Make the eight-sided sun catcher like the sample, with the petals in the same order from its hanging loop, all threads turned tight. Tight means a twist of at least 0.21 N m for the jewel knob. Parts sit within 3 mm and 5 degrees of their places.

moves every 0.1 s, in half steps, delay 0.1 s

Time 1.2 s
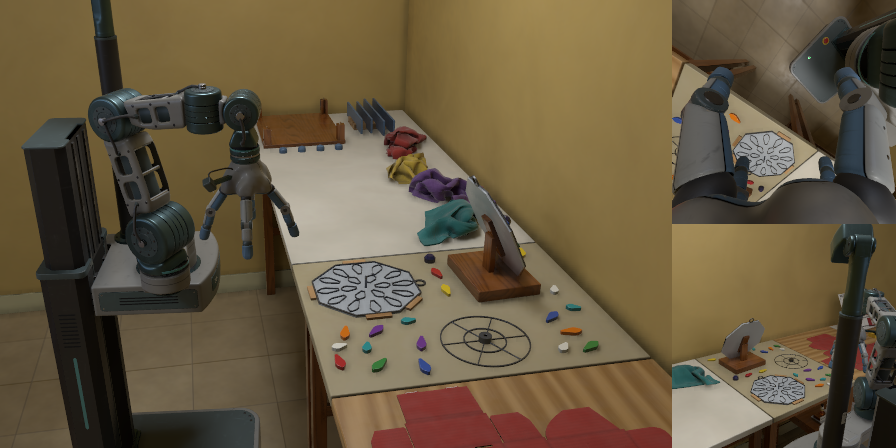C525 R456662590500600500493500600160t500407658i593500658m500593658r407500658e389605612

hold
B505500502
B517500508
B532500516
B545501523
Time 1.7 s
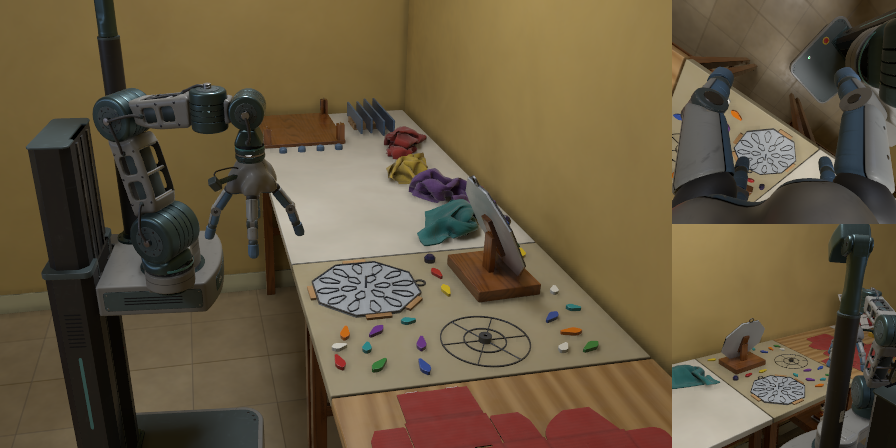C525 R463662592500600500491500600160t500407658i593500658m500593658r407500658e396605612

B552501527
B553501527
B549501524
B539501519
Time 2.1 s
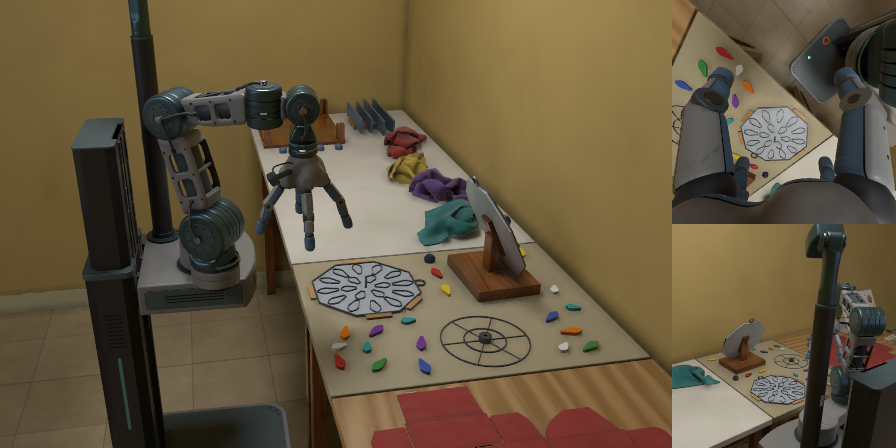C525 R490662601500600500483500598160t500407658i593500658m500593658r407500658e421605616

B524501511
hold
hold
hold
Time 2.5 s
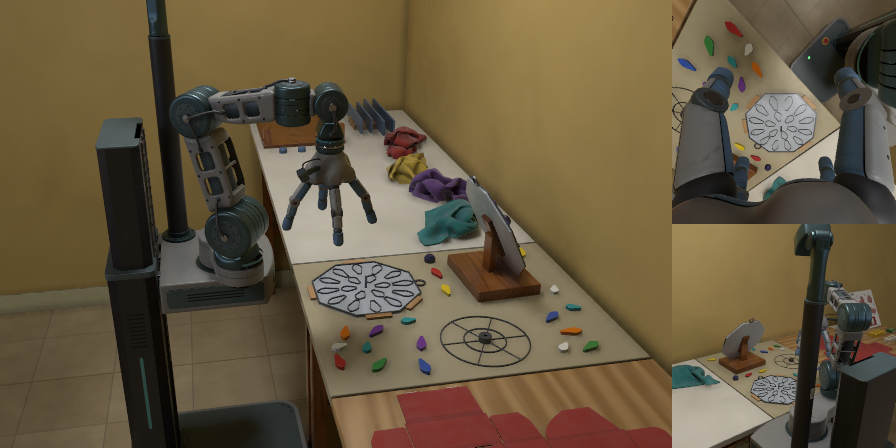C525 R497662604500600500481500598160t500407658i593500658m500593658r407500658e428605617

hold
hold
hold
R500498500 B500500500
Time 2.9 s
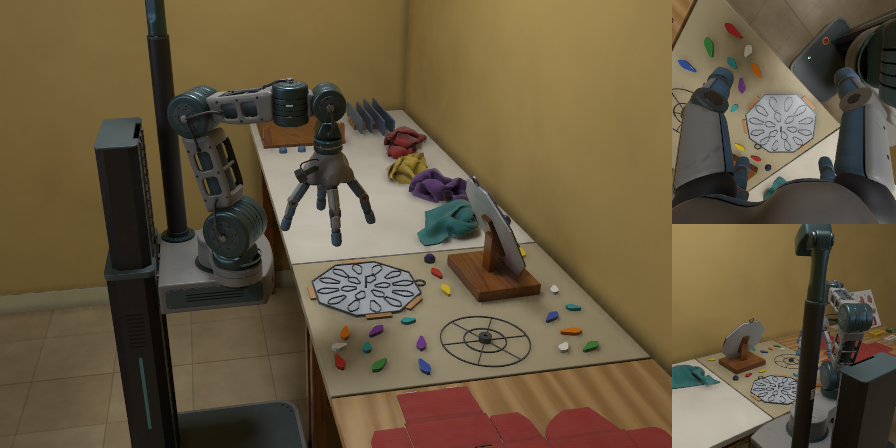C525 R497662604500600500481500598160t500407658i593500658m500593658r407500658e428605617

R500486500e500486500
R500470500e499470502
R500456500e500456500
R499456502e500454500
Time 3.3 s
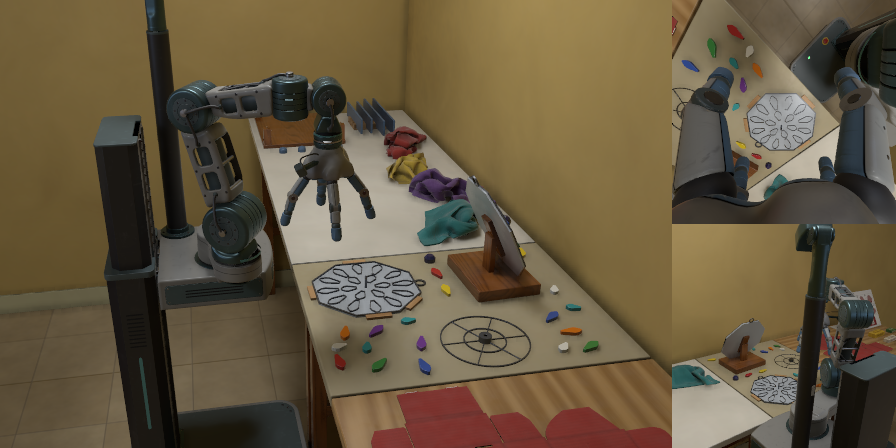C525 R497656604500600500481500598160t500407658i593500658m500593658r407500658e428600617

R500464500e501464503
R500480500e501480503
Re500494500
hold
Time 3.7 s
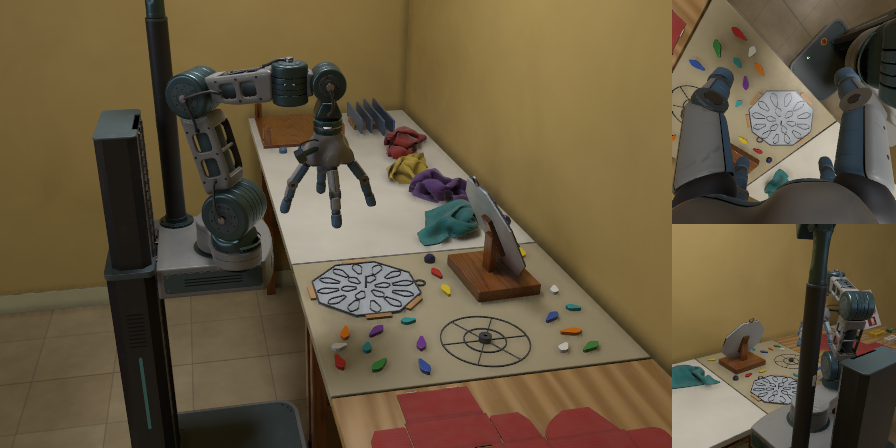C525 R497652604500600500481500598160t500407658i593500658m500593658r407500658e428595618

hold
hold
Rt500503502i499500501m500499501r501500501
Rt500529510i492500504m500492504r508500504
Rt500565510i469500510m500469510r531500510
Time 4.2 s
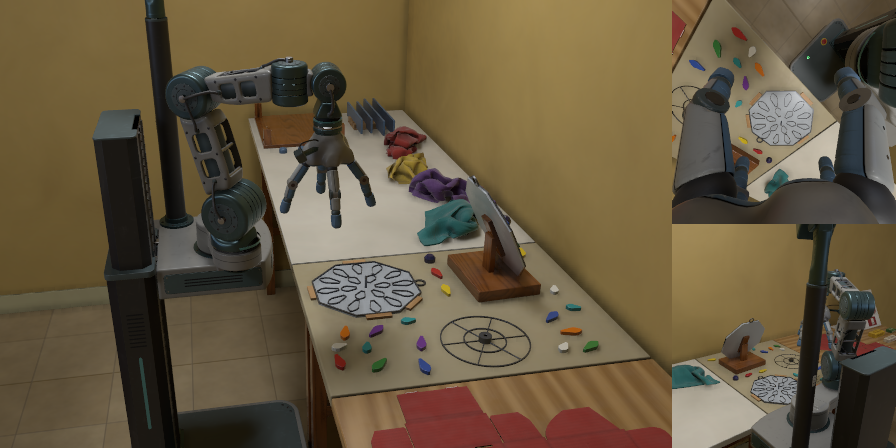C525 R497652604500600500481500598158t500414661i591500659m500591659r409500659e428595617

Rt500591496i444500510m500444510r556500510
Rt500594473i444500506m500444506r556500506
Rt500560473i463500501m500464501r537500501
Ri484500499m500484499r516500499
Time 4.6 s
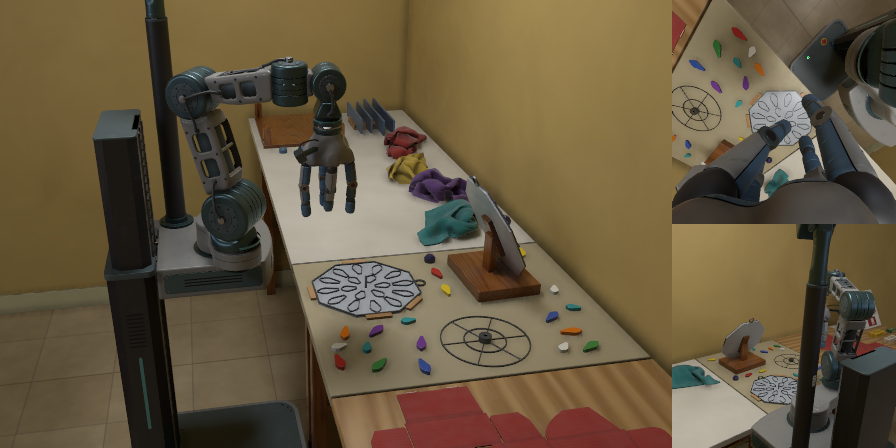C525 R497652604500600500481500598000t500522648i535500669m500535669r465500669e428595617

Rt500504497i494500499m500496500r506500499
Rt500499501i493500496m500490495r507500496
Rt500491505i490500484m500485483r510500484
Rt500482509i490500466m500484465r510500466
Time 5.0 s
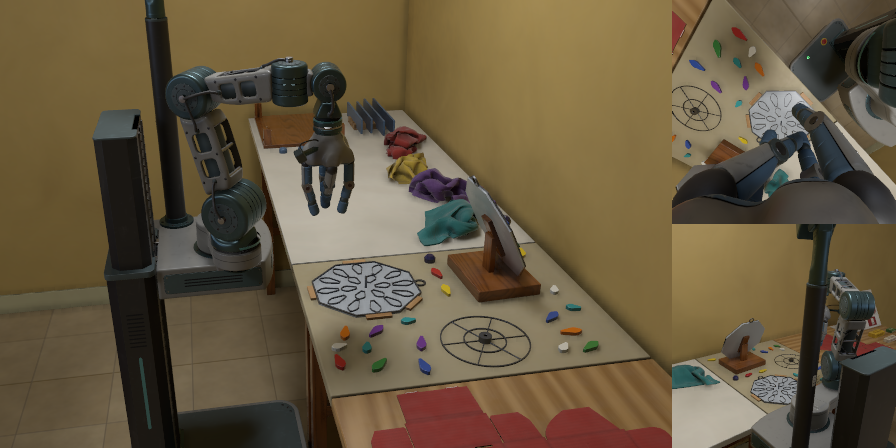C525 R497652604500600500481500598000t500520649i522500660m500529662r478500660e428595617

Rt500482509i496500462m500490460r504500462
Rt500486506i501500474m500493471r499500474
hold
Rt500494502i504500497m500503496r496500497
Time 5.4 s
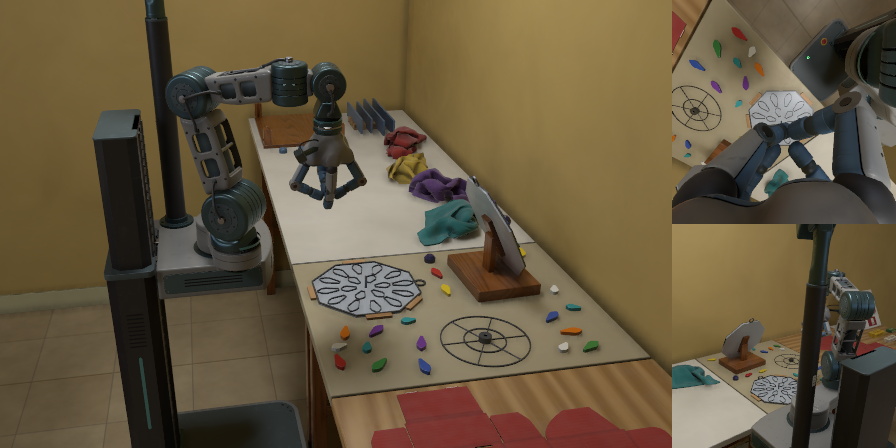C525 R497652604500600500481500598000t500504656i520500628m500521629r480500628e428595617

Rt500495502i501500496m500501496r499500496
Rt500490501m500500496
Rt500490501m500498497
Rt500489501
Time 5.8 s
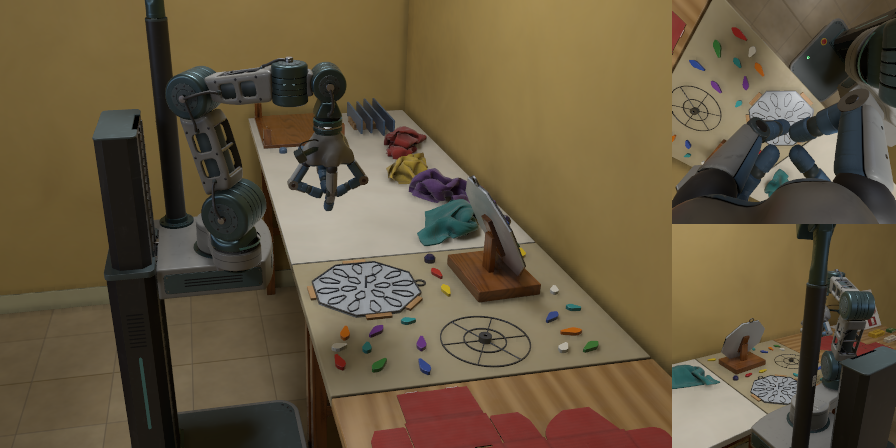C525 R497652604500600500481500598008t500494657i521500625m500522626r479500625e428595617

Rt500470510m500499499
Rt500469509
Rt500469507
Rt500468502
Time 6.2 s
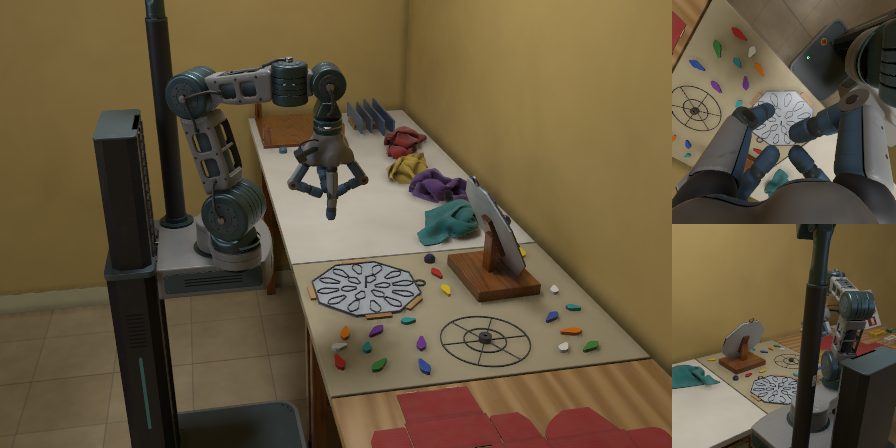C525 R497652604500600500481500598045t500457668i520500625m500521625r480500625e428595617

Rt500467499
Rt500468496
Rt500474494
Rt500479493
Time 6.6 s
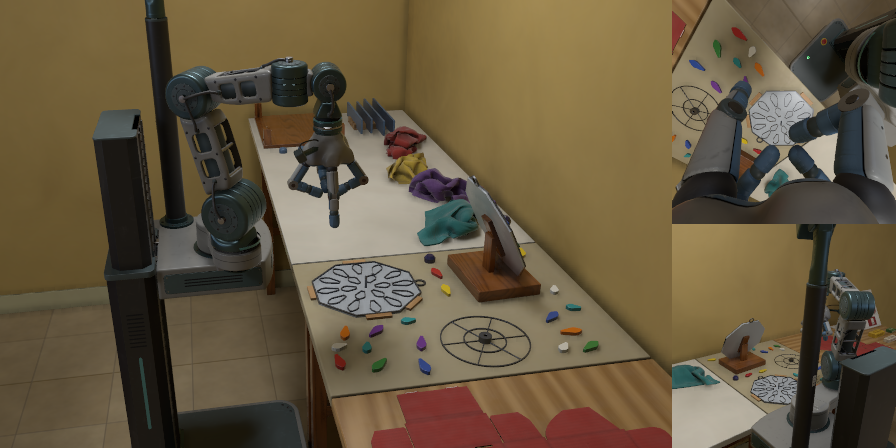C525 R497652604500600500481500598081t500421664i520500625m500521625r480500625e428595617

Rt500483493
Rt500483492
R502502501t500482490
R509512516502494501500t500483489e509506516
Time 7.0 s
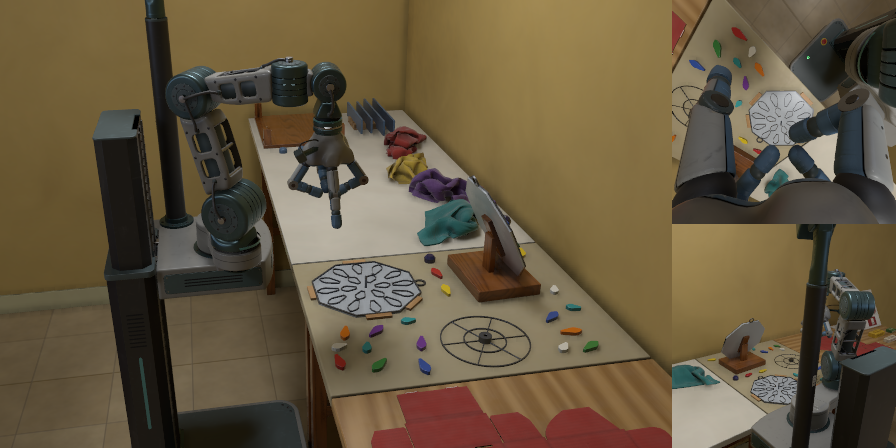C525 R497652604500600500481500598104t500398654i521500625m500521625r480500625e428595618

R523526537501488503500t500484489e520514531
R538542564503480504500t500483486e530514530
R547552582502474505500t500487489e541506513
R549558590503472506500e553494499
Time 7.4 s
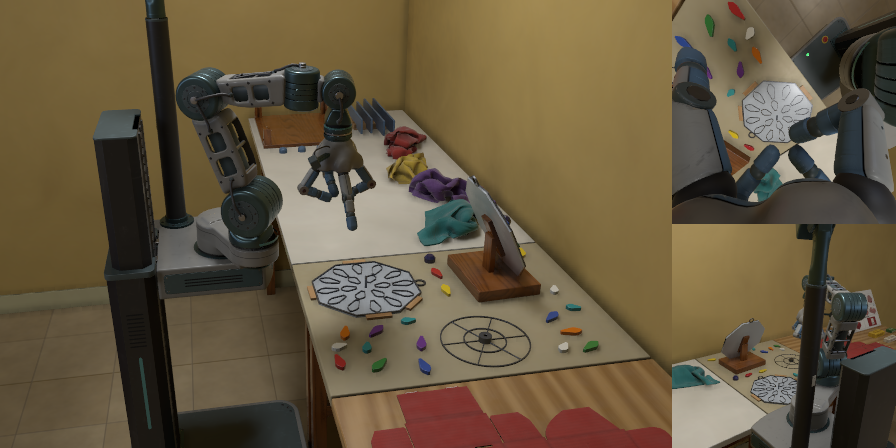C525 R503660615497600502468497595124t500377639i521500625m500521625r479500625e434597622

R555562593504470505500
R555564593505470503500
R554564595505470503500
R554564595507470504500
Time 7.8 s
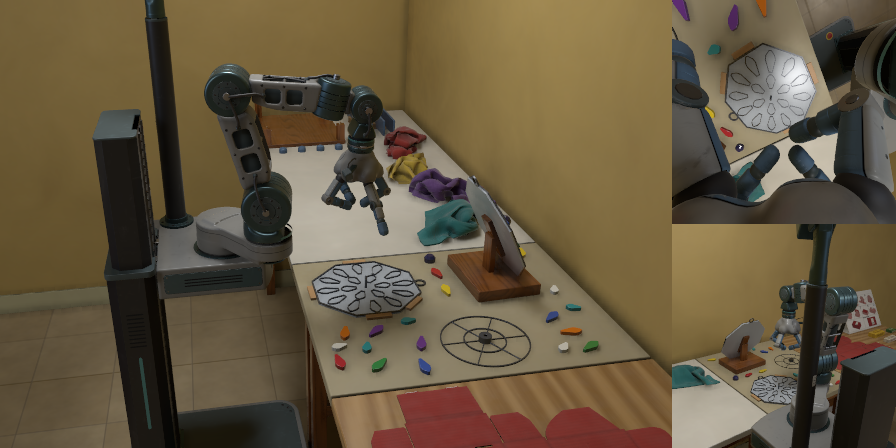C525 R514673635492600503449493585127t500375636i521500625m500521625r479500625e449594623

R555564593507470504500
R555564593508470502500
R554562595508470502500
R555562593508470502500
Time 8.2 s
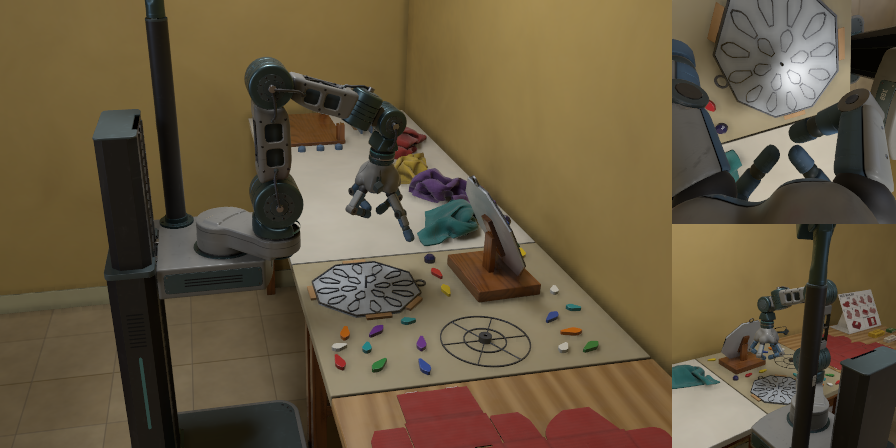C525 R527688657487599506430487570127t500375636i521500625m500521625r479500625e471593630

R555564593510470503500
R555564593510472503500
R554562590509472500500
R545552577509476500500
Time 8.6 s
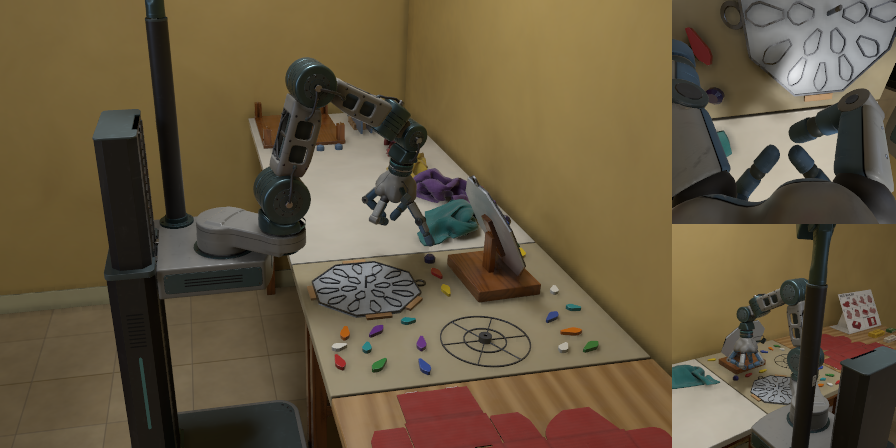C525 R536699673483598508418482555127t500375636i521500625m500521625r479500625e492597643

R533540556507484499500
R520524531504492500500
hold
R502502501501500498500
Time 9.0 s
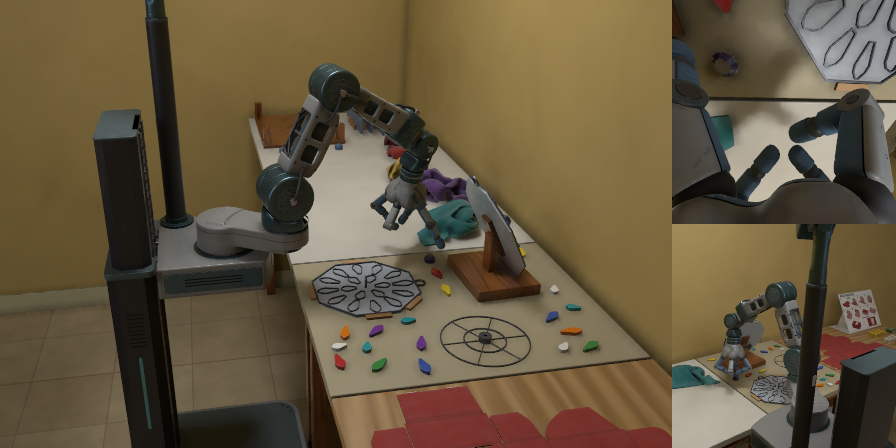C525 R541705681482598509414480547127t500375636i521500625m500521625r479500625e500601649

hold
hold
R484512509
R468524517
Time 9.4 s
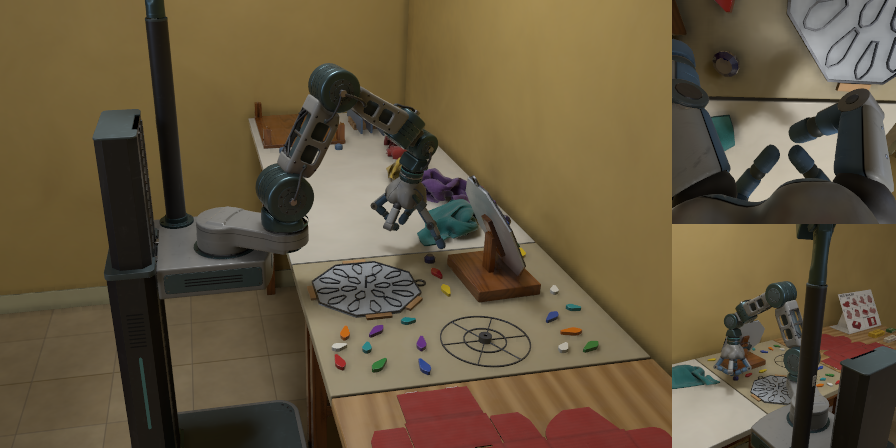C525 R540706682483598509414480548127t500375636i521500625m500521625r479500625e499600649

R471534516
R481536510
R477524506
R465508506
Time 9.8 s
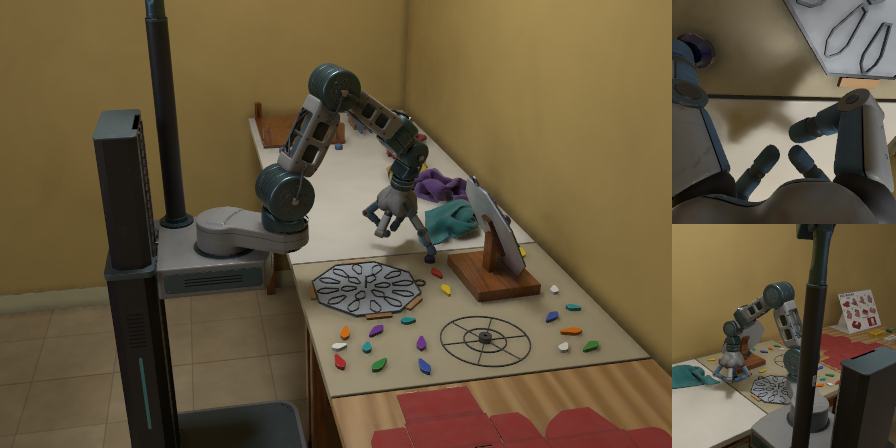C525 R534712685484598509414481548129t500373634i521500625m500521625r479500625e499600651

R446504507t500504503
R436502509t500505504
R437502507t500506505
R450504505
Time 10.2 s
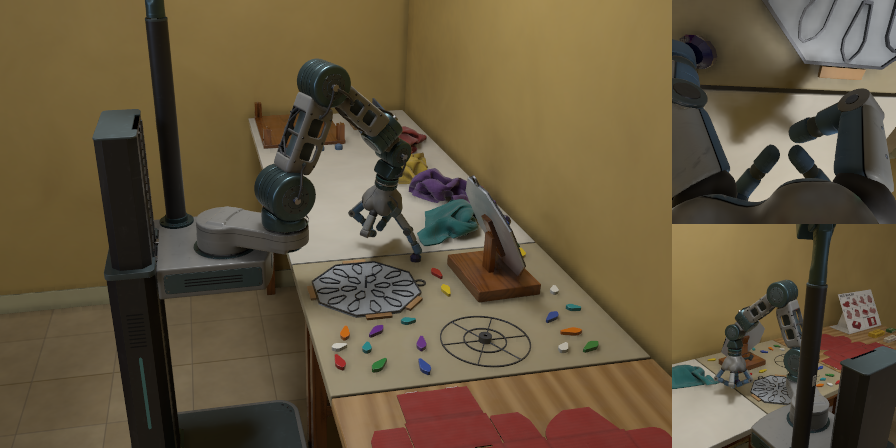C525 R523712686485599508414483548125t500376638i521500625m500521625r479500625e492597650

R471504503t500501501
Rt500499500
Rt500498498
Rt500499499
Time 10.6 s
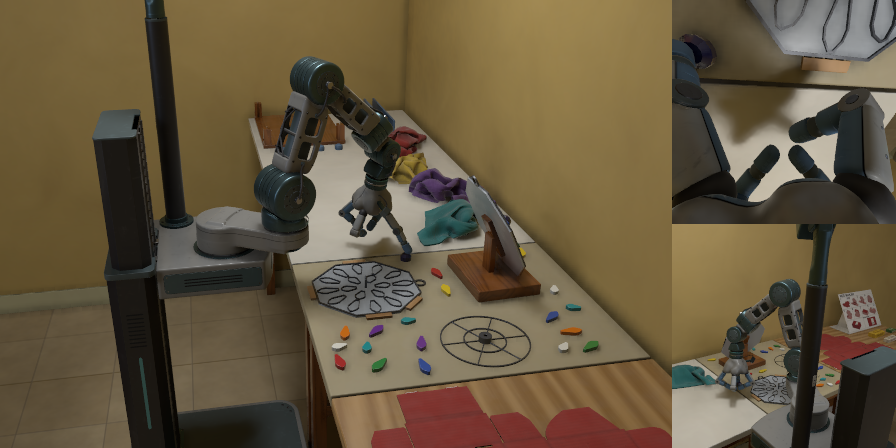C525 R520712687485598508414482547128t500373635i521500625m500521625r479500625e490597650

Rt500503502
R508492502505502503500t500505504
R520476506508504502500t500505504
R544470515510510499500t500502502
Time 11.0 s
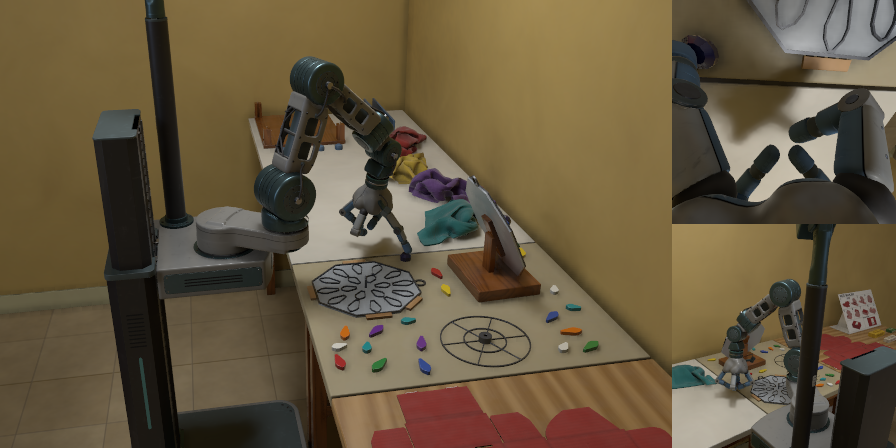C525 R522709688485598512415481549123t500378639i521500625m500521625r479500625e490597649

R579480526509518496500t500498498
R602494534507522495500t500497497
R612500537506524497500t500497497
R613500536505524496500
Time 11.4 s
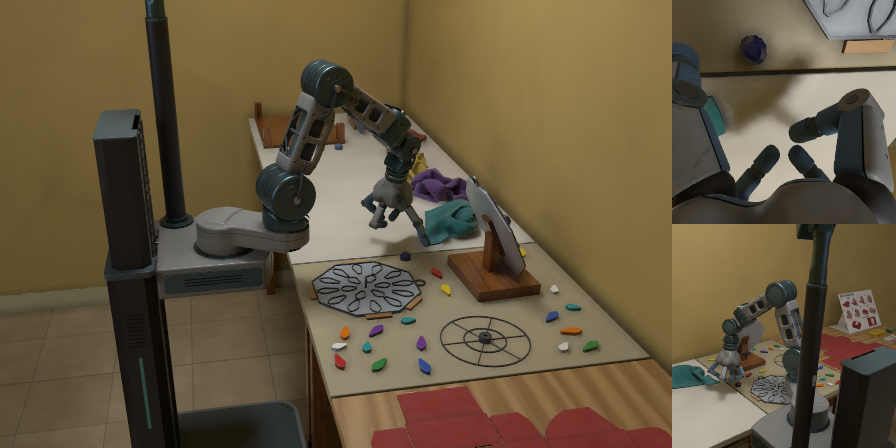C525 R541708694490598518422481559124t500378639i521500625m500521625r479500625e499600652

R613498536506526494500
R612500537504526493500
R611500535504528493500
R611500535504530493500
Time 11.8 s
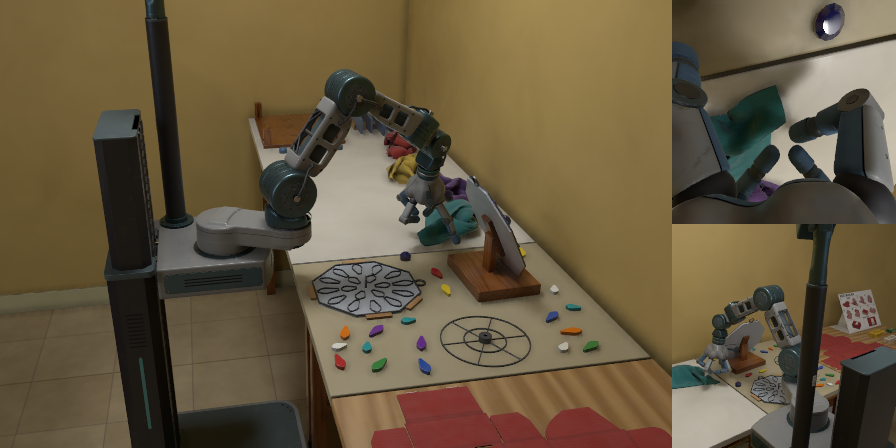C525 R564708701496598522433481572124t500377638i521500625m500521625r479500625e512608659

R611498535505534491500
R605498534503534490500
R598500532503532490500
R589500525503530490500
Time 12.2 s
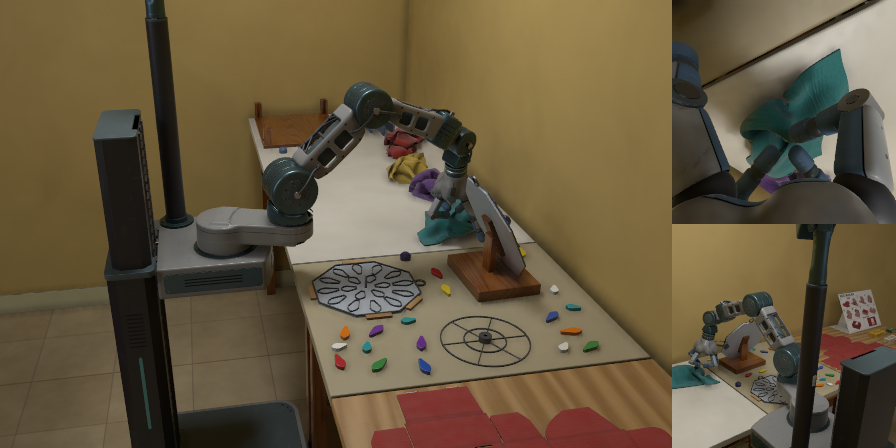C525 R586708708506597523451483585124t500377638i521500625m500521625r479500625e522617665

R581502518505526491500
R571502511504520493500
R563504505502514492500
R557504499502510492500
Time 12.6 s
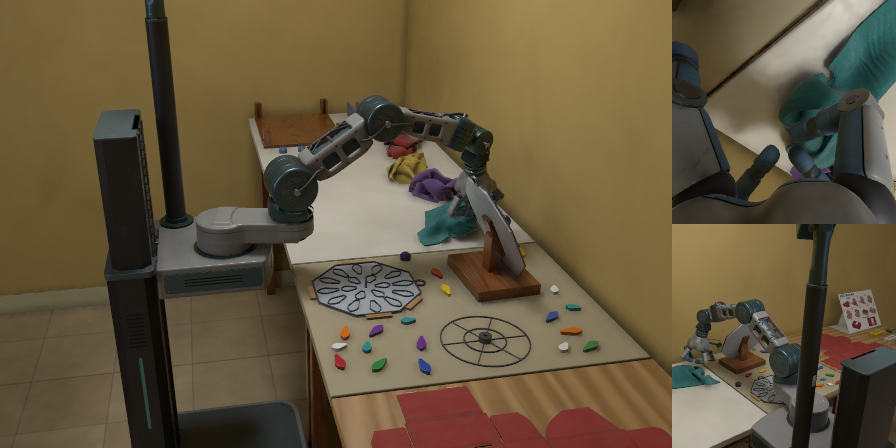C525 R601708710514596524463483591124t500377638i521500625m500521625r479500625e528626669

R551504498502508492500
R546506495501508494500
R540506497503506495500
R537506495503506495500
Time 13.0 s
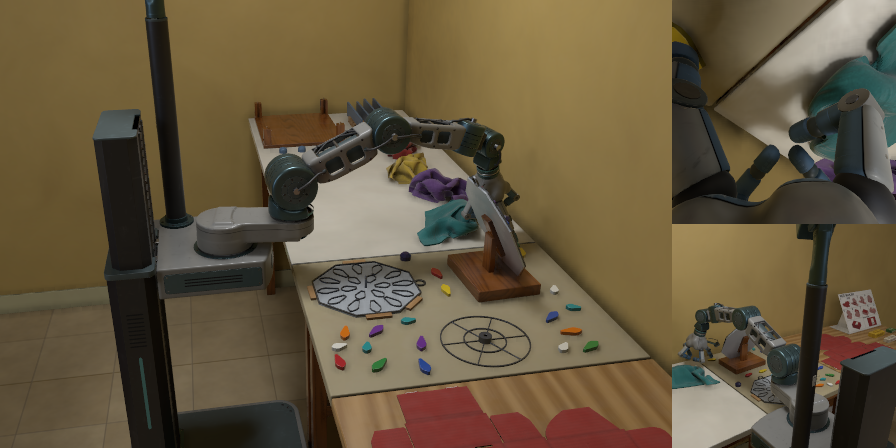C525 R611709710519595524467483593124t500377638i521500625m500521625r479500625e533634670

R532506495
R523504499502504496500
R512502499
hold
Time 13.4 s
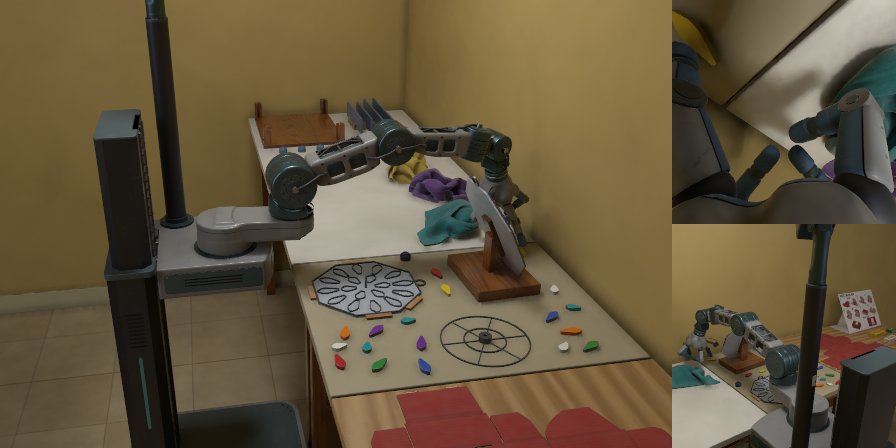C525 R616710709522594525470482594124t500377638i521500625m500521625r479500625e535640670

hold
R500500500
R500502500
R498520499
R497536501
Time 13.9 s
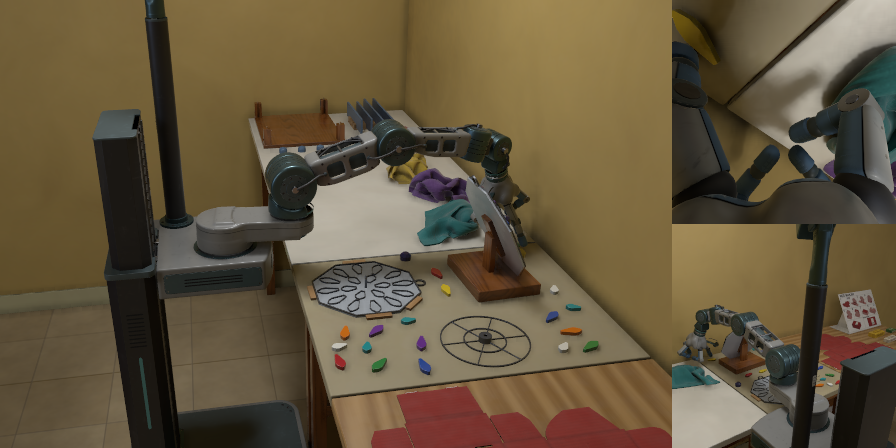C525 R616712709522594525469482594124t500377638i521500625m500521625r479500625e535640670

R494522503507504504500
R487494507514510508500t500496497
R475490509517510514500t500495495
R463490510516508517500t500495496
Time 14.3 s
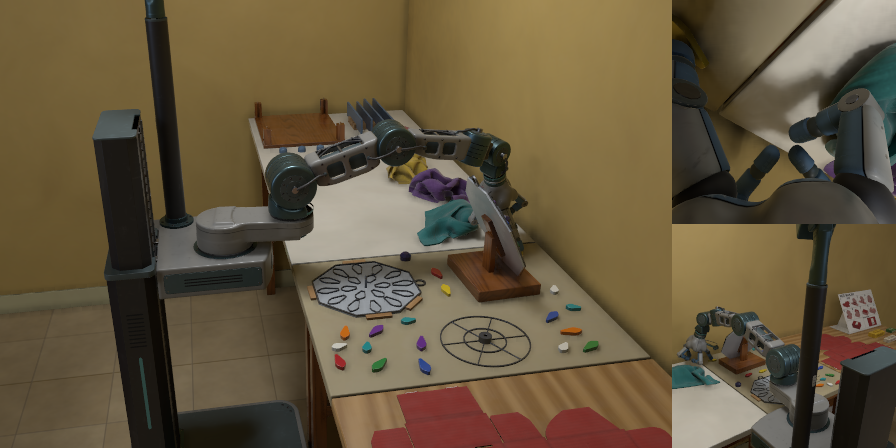C525 R614713711519594530474476594129t500372634i521500625m500521625r479500625e535639668

R455492508509502516500t500499499
R452498508505498516500t500501501
R453498507503494515500t500506506
R454500505502490513500t500509508
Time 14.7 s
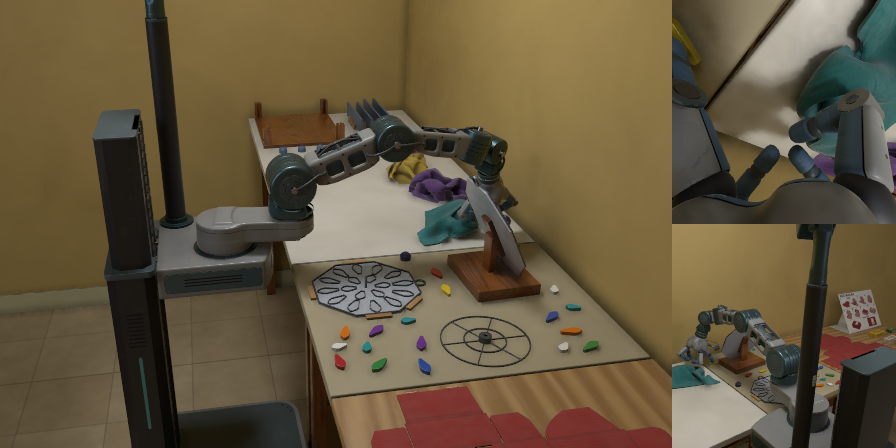C525 R604711712509594532476471593130t500372634i521500625m500521625r479500625e534636667

R452502501501484510500t500509507
R449504498501480510500t500509507
R451506494501478510500t500507505
R453506491502476508500t500501501
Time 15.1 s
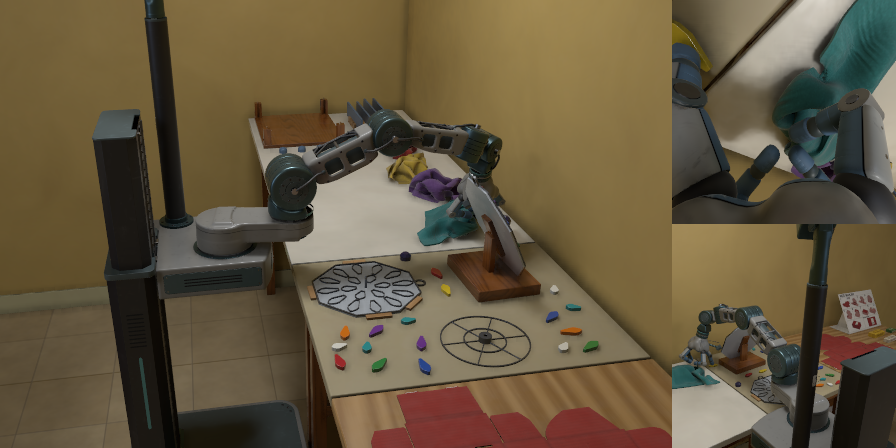C525 R595710712500595531466471589122t500379640i521500625m500521625r479500625e532632666

R450506487503476506500t500496497
R451506485503476506500t500491493
R453506482503476506500t500491492
R456506481504476505500t500493493
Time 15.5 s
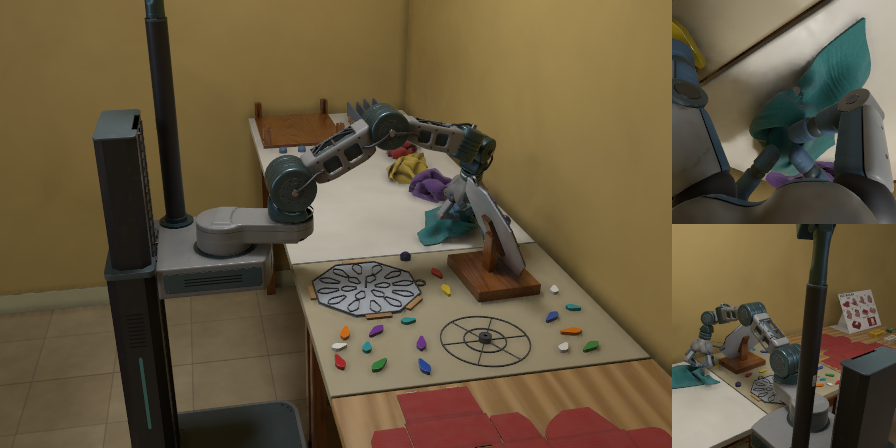C525 R584711709492595530449470581132t500370631i521500625m500521625r479500625e530627663

R454502480504478502500t500499499
R452502479502480501500t500507506
R449502477500480500500t500508508e476474473
R445504475500478500500t500509508
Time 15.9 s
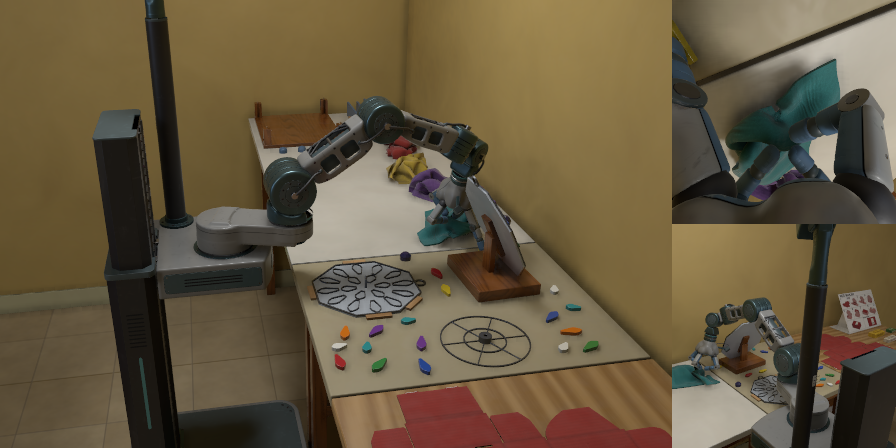C525 R575711704488595528437471572127t500374636i521500625m500521625r479500625e525621659

R438508471502476501500t500509507
R434508471502476501500t500509506
R427508472502476501500t500506504
R422508472503478504500t500499500
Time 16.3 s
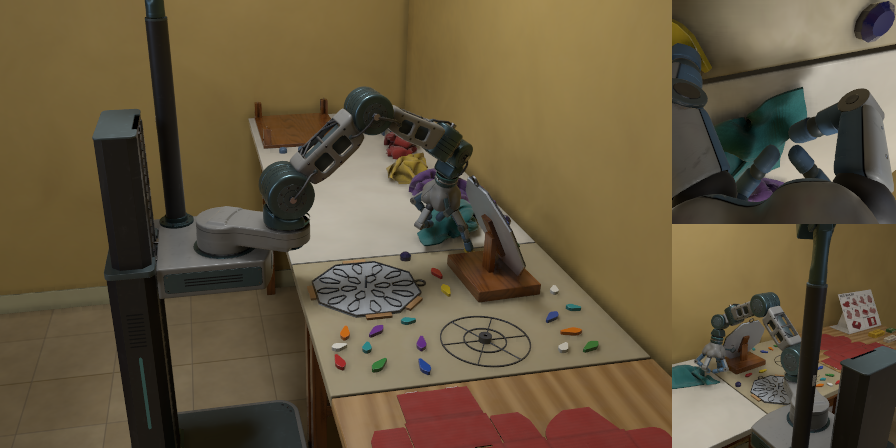C525 R563711698487596526425474561120t500381641i521500625m500521625r479500625e517613654

R421508474502482505500t500492494
R422508476502486505500t500491492
R423506479502490505500t500492492
R423504479503492504500
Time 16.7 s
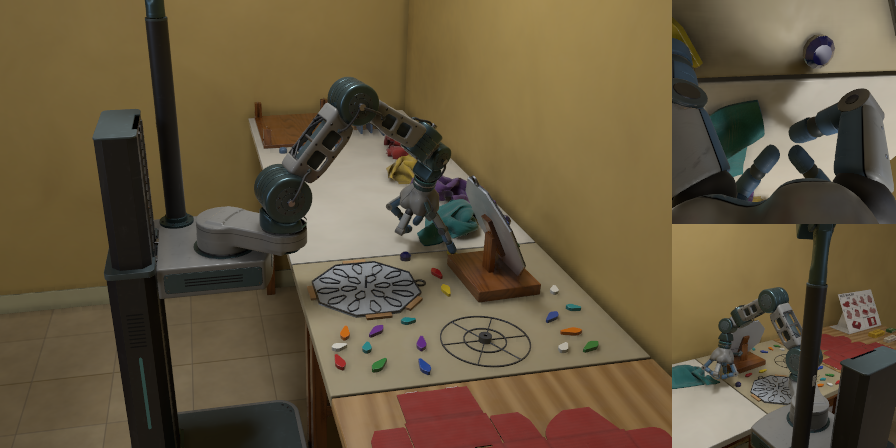C525 R547712693484596524418474552130t500371633i521500625m500521625r479500625e508607649

R426502481503494504500t500498497
R432500484501496503500t500505505
R445502489t500509508
R459504492500498504500t500509507
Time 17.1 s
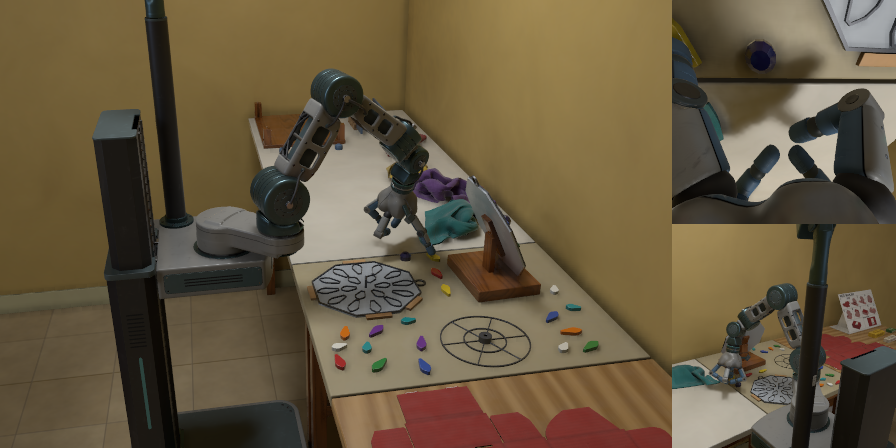C525 R533712690484596523417474549127t500375636i521500625m500521625r479500625e499602646

R478504495t500509507
Rt500506504
Rt500501501
Rt500496497
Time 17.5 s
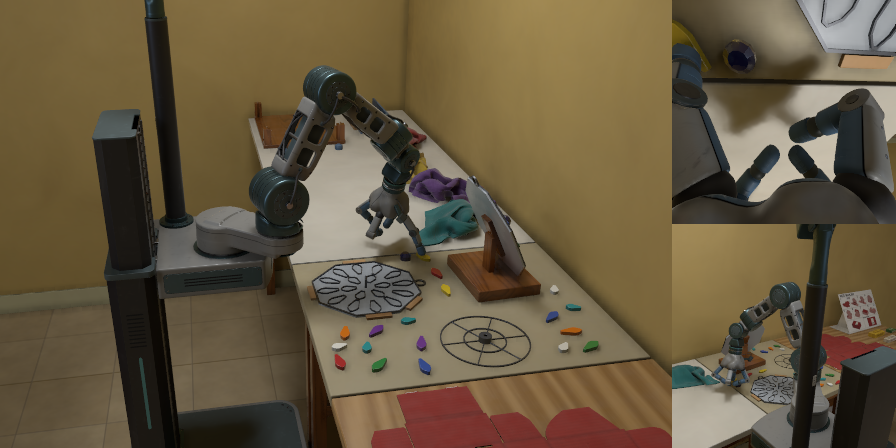C525 R531712689485596522416475548123t500379640i521500625m500521625r479500625e497601645

Rt500492493
Rt500491492
Rt500492493
hold
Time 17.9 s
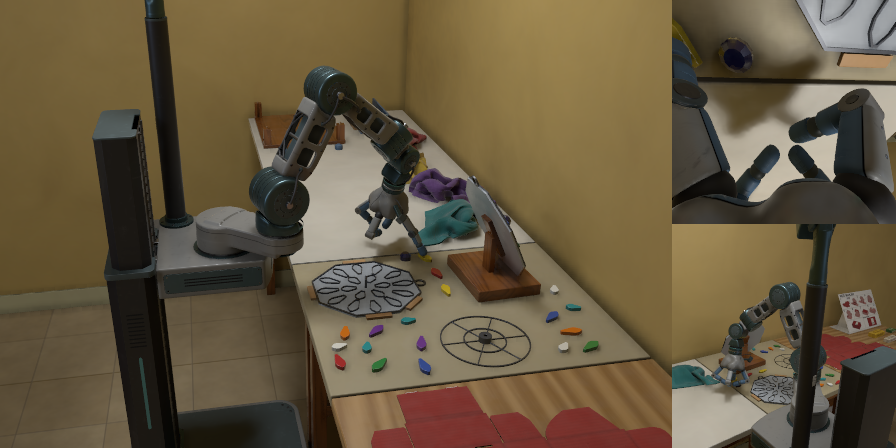C525 R530712689483596523416474548133t500369631i521500625m500521625r479500625e498601645

Rt500501502
Rt500508508
hold
Rt500508507
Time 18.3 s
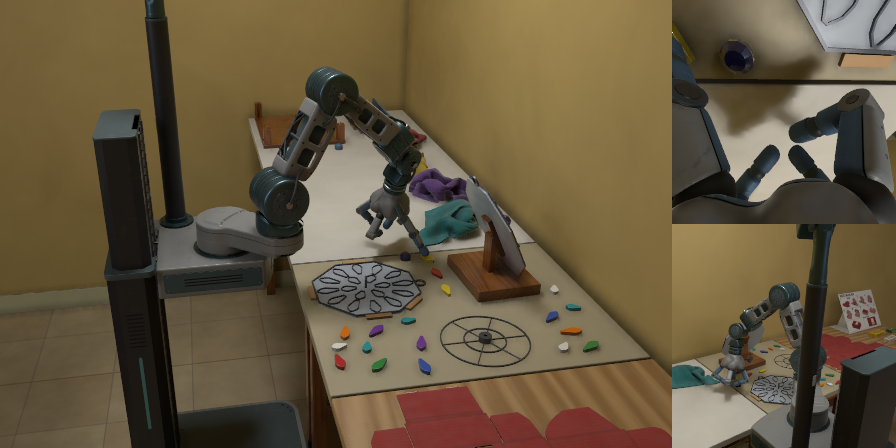C525 R531712689483596523417473549130t500372634i521500625m500521625r479500625e498601645

Rt500509507
Rt500510507
Rt500506504
Rt500499500
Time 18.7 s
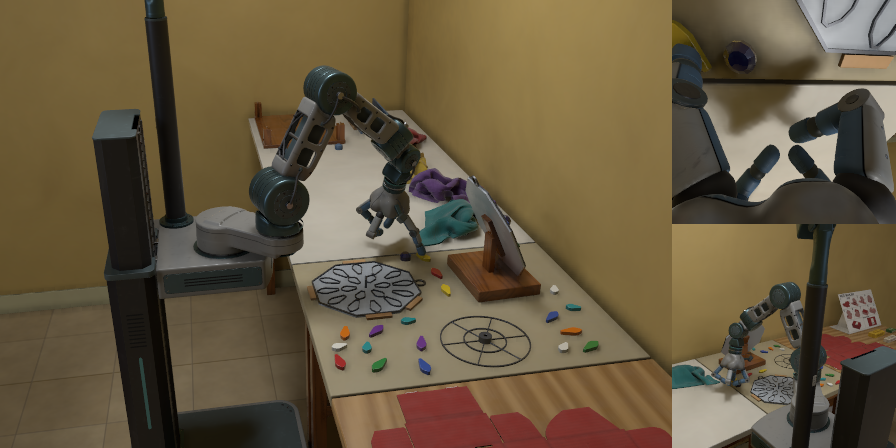C525 R531712689485596522416475549121t500381641i521500625m500521625r479500625e497601645

Rt500492494
Rt500491493
Rt500491491
hold
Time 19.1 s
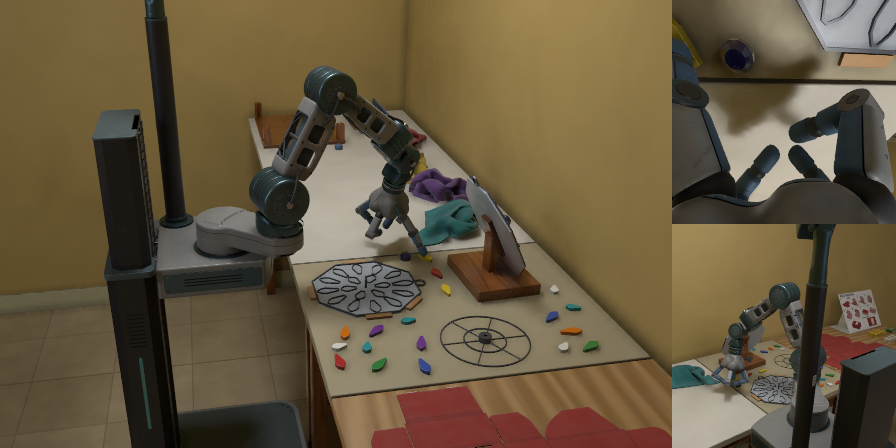C525 R531712689483596523416474548131t500370632i521500625m500521625r479500625e498601645

Rt500501501
Rt500508508
hold
R497496501t500509508
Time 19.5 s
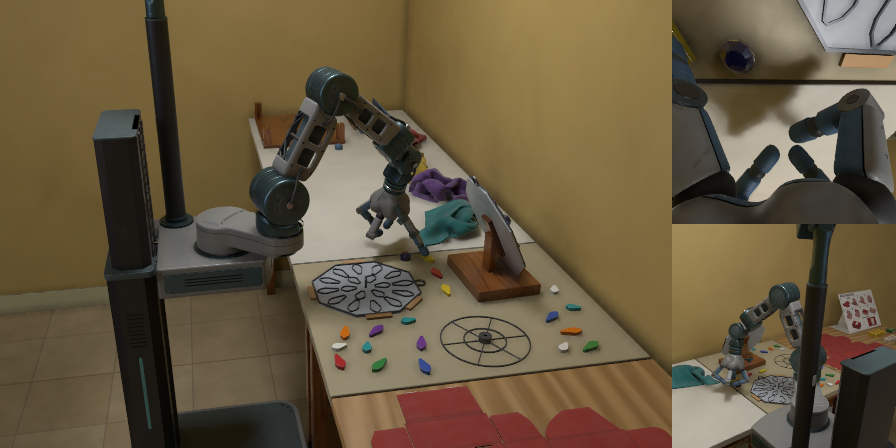C525 R531712689483596523417473549130t500372634i521500625m500521625r479500625e498601645

R497490501t500509507
R497482501t500509507
R499476502t500505503
R507456495t500497498
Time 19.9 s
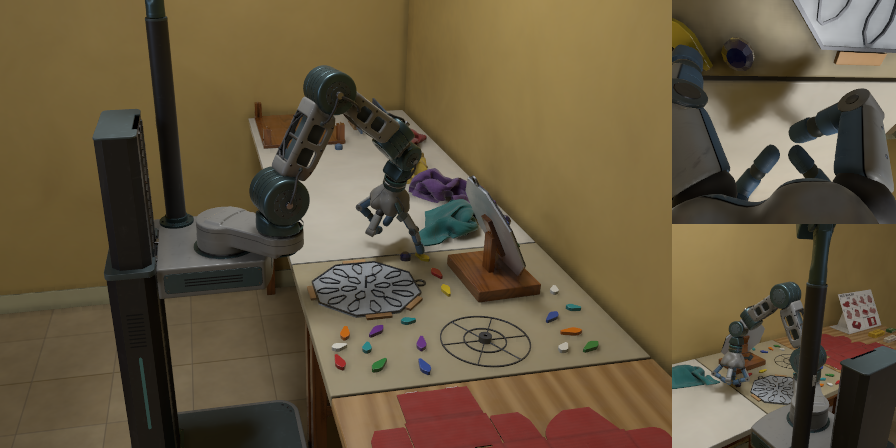C525 R531708689482596523417472548120t500382642i521500625m500521625r479500625e497600644

R517434486t500494495
R525420479t500493495
R529418475
R521440482
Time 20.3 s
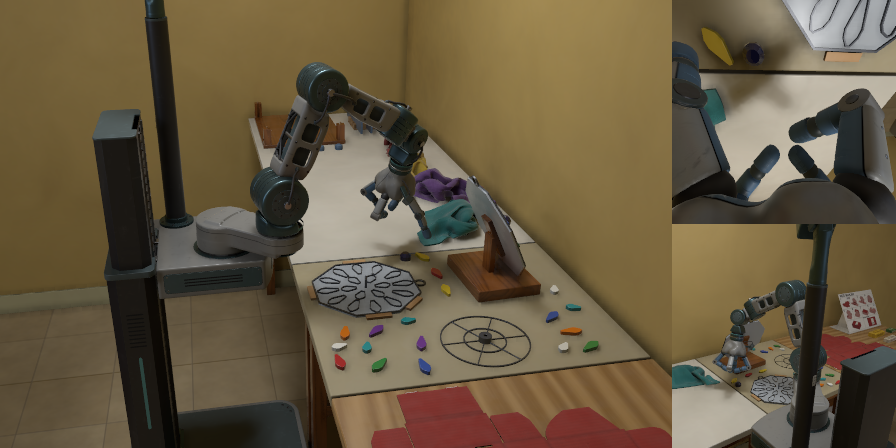C525 R535693685482596524417472548127t500375637i521500625m500521625r479500625e493598640

R509472491
hold
hold
hold
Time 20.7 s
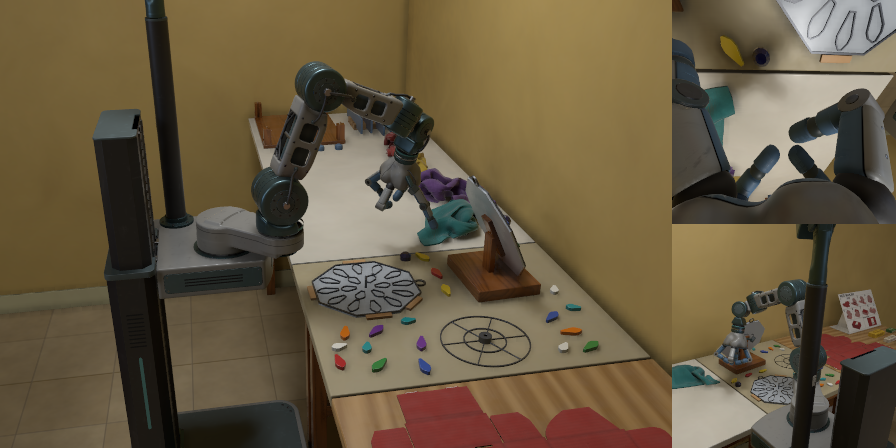C525 R536690684482595524417472548128t500374636i521500625m500521625r479500625e492597639

Ri501500502m500501502r499500502
Rt500506505i515500517m500510515r485500517
Rt500517513i550500532m500534531r450500532
Rt500526518i585500520m500559531r415500520
Rt500525515i582500501m500561517r418500501
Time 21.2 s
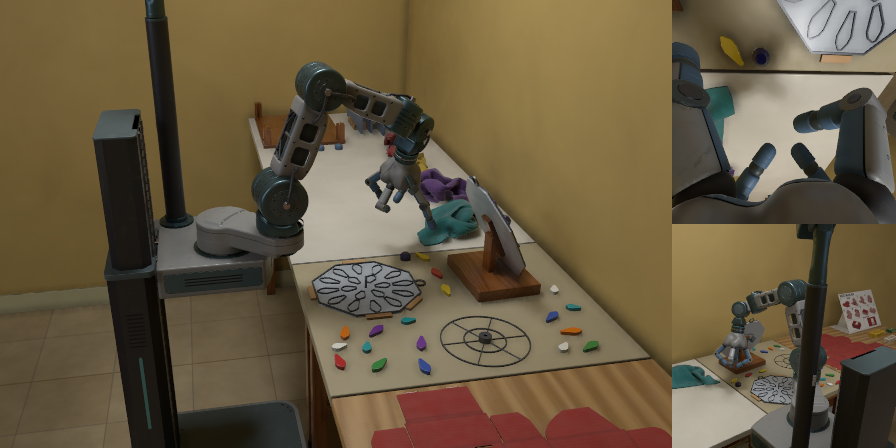C525 R536690684482595524417472548141t500390649i564500656m500550654r436500656e492597639

Rt500516509i555500486r445500486
Ri525500486m500521498r475500486
Ri513500490r487500490
hold
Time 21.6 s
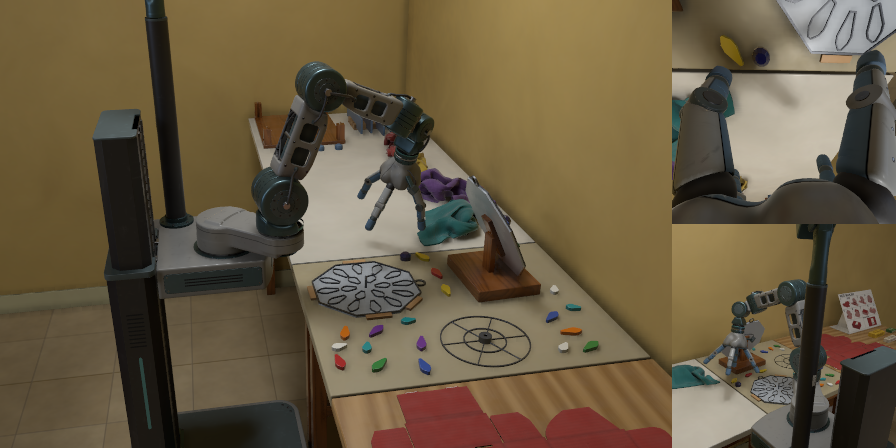C525 R536690684482595524417472548160t500406657i620500642m500592658r380500642e492597639

R505504498498502499500t500509500m500492500
R519512490493508496500t500512500m500489500
R532522483488512493500t500511500m500489500
R538526480485514494500t500511499m500490499
